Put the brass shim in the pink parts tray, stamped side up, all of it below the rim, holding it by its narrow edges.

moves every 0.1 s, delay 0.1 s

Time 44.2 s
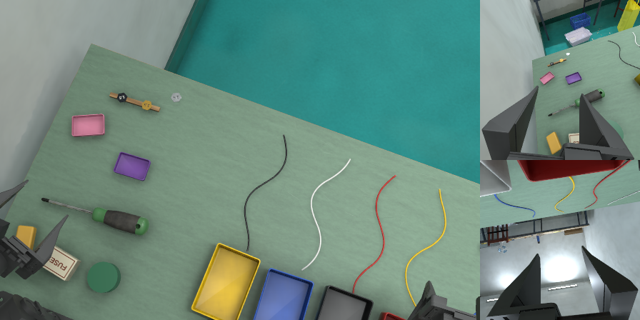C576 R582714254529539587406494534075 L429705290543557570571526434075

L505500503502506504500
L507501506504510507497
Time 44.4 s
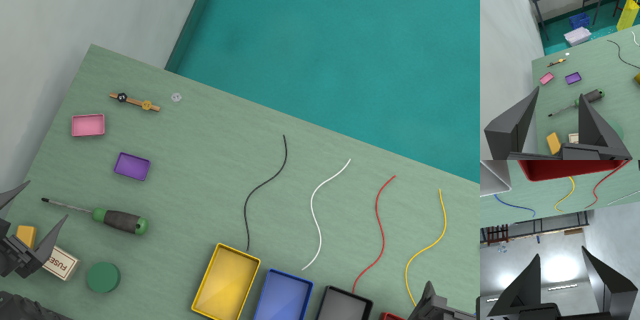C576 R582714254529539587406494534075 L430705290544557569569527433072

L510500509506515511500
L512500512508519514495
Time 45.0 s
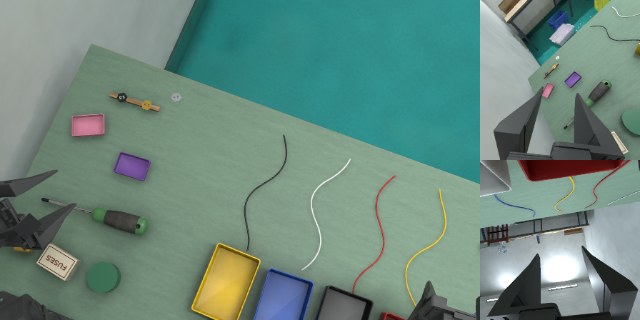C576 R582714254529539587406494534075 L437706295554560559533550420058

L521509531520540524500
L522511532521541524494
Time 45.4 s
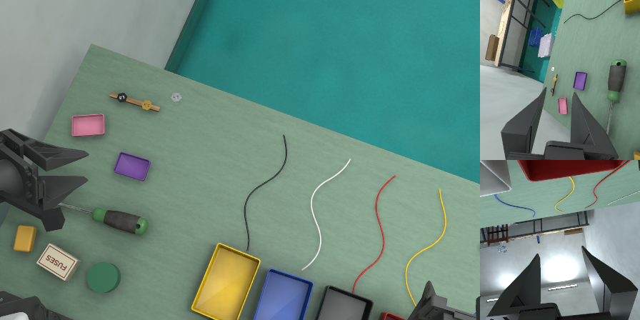C576 R582714254529539587406494534075 L444708305563563545478570432047

L519515533526544519500
L519515533527544518494
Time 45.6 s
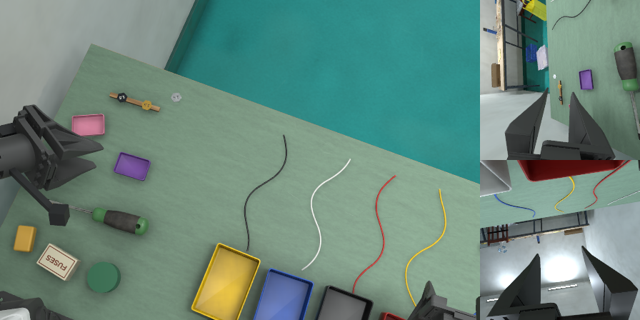C576 R582714254529539587406494534075 L447710309567565536455574451041

L518516534527544517500
L516517533527545515500
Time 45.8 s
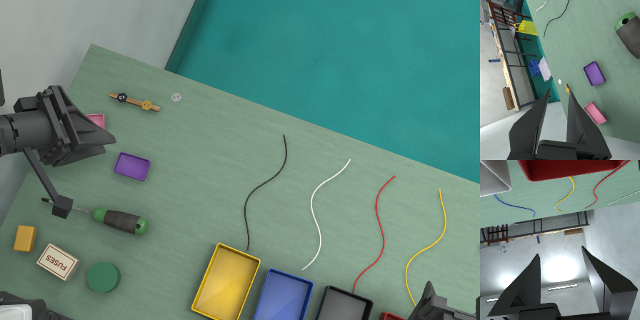C576 R582714254529539587406494534075 L451713316569567527434574486035

L513518531526545512500
L511519529526545511500
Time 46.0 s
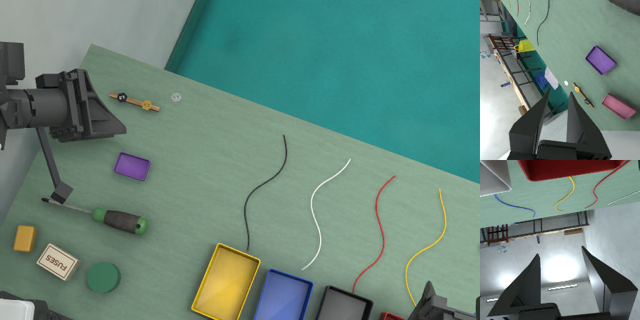C576 R582714254529539587406494534075 L453715320570568521429570508035

L510519527526545509500
L509519526527546508500
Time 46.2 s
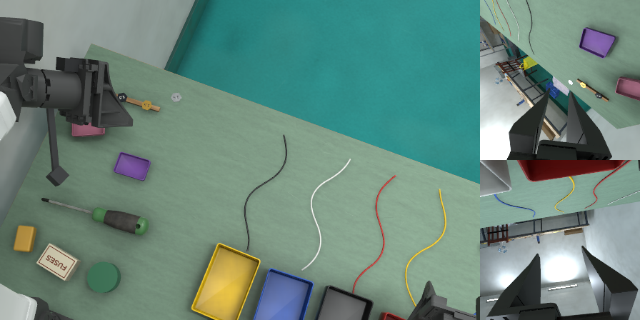C576 R582714254529539587406494534075 L455718326570570510433560544035

L507520524528546506500
L505520521527546505500
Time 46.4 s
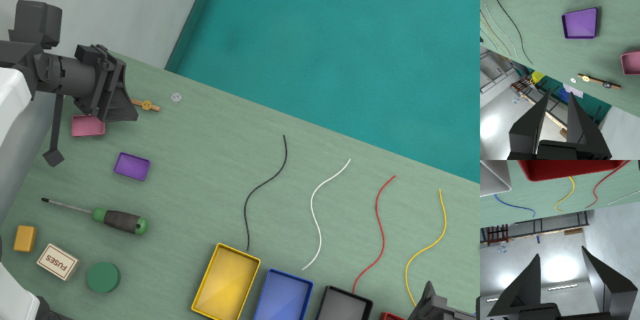C576 R582714254529539587406494534075 L456720329570572505443552564035

L502520517525544503500
L501518515523540502500
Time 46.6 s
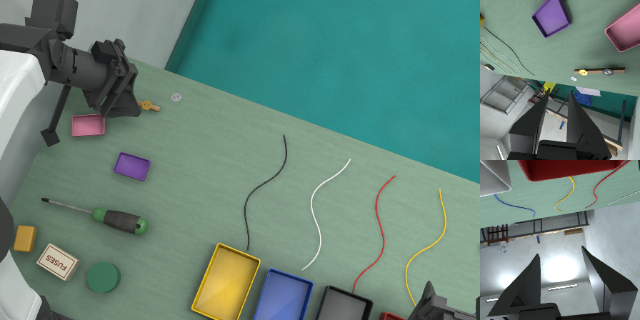C576 R582714254529539587406494534075 L457724332568573497462538584035

L499517512520537501500
L498515509518533500500
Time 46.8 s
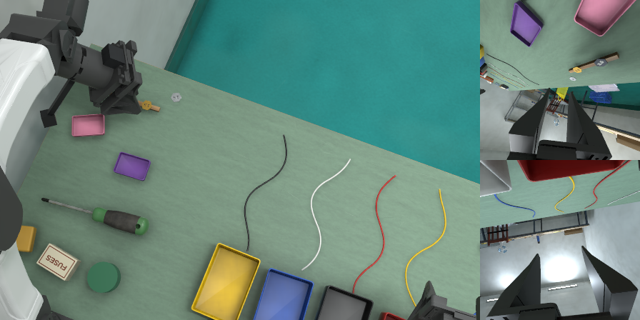C576 R582714254529539587406494534075 L457727335566575490488523596035

L498514507516529499500
L498512505514525499500
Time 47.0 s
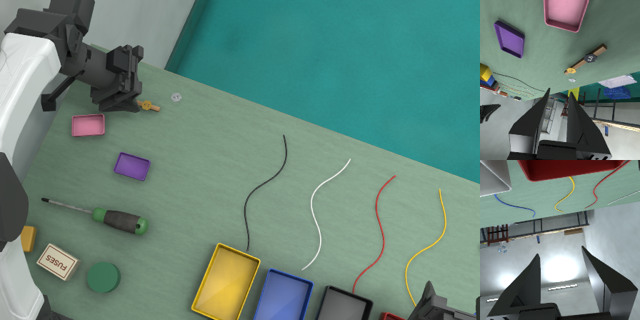C576 R582714254529539587406494534075 L456729336564576487502516599035

L498510504511521499500
L498508502509517499500
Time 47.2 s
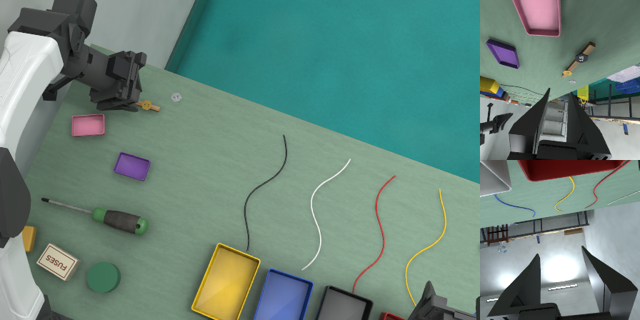C576 R582714254529539587406494534075 L456731337563576484516508598035

L499506501507513500500
L500505500504509500500
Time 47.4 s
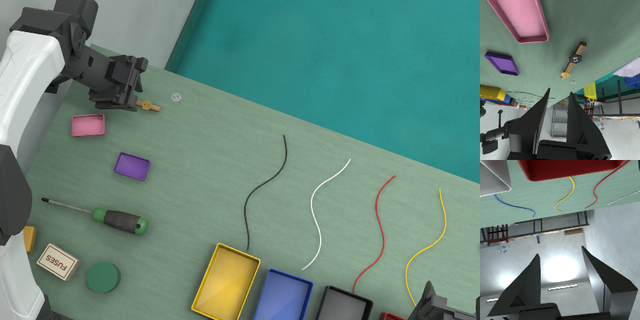C576 R582714254529539587406494534075 L455732337561577482527501596035

L499505500502505500500
L500504499
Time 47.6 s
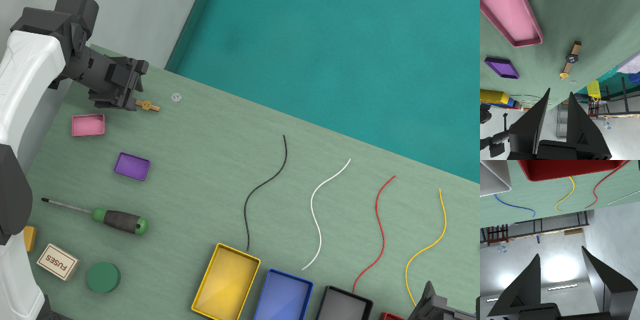C576 R582714254529539587406494534075 L455732337561577481530499595035

hold
L500503498499501501500
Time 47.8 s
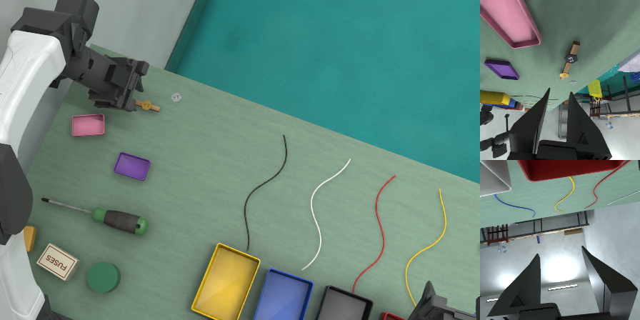C576 R582714254529539587406494534075 L455732338561577481530499595035

hold
hold
L501504501
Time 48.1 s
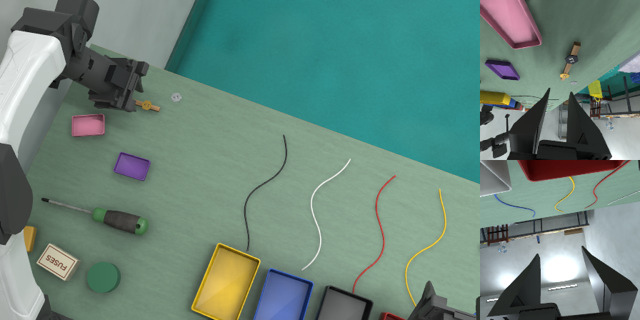C576 R582714254529539587406494534075 L455732337561577481531500595035

L505508501498501501500
L507514501496500501500
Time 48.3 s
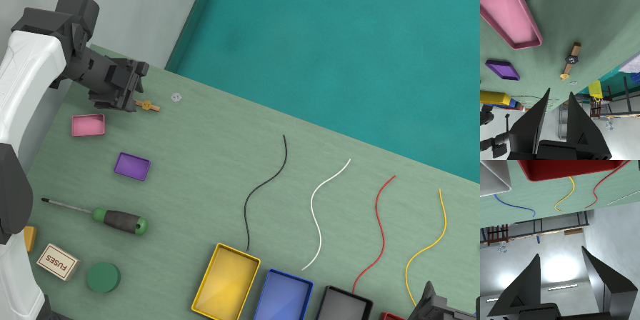C576 R582714254529539587406494534075 L455733337561577480531500595035

L510518502495500501500
L509520501495500501500
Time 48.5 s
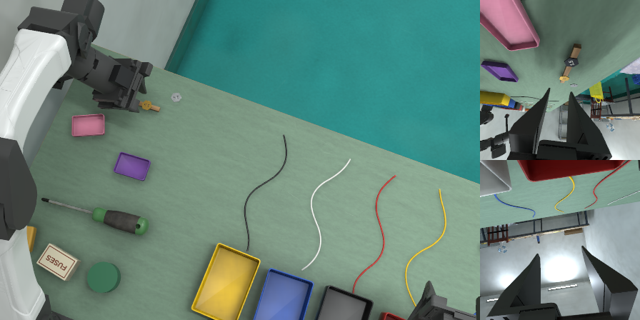C576 R582714254529539587406494534075 L457735337560577478531503595035

L507519502495500501500
L504515501496500500500
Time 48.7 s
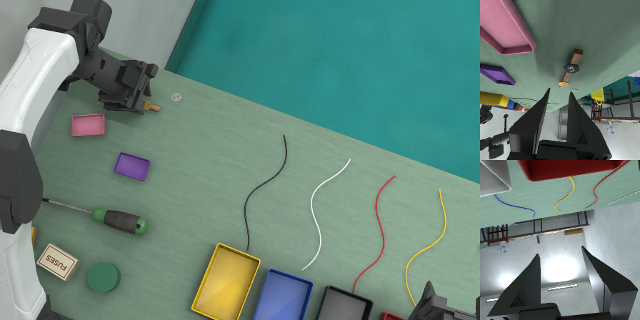C576 R582714254529539587406494534075 L458739337559577475531507595035

L503510502
L504506500498500500500
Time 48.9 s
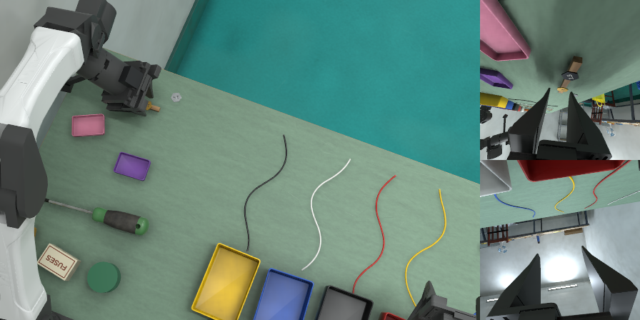C576 R582714254529539587406494534075 L458741338559576474531508595035

L502503501499500500500
L502502501
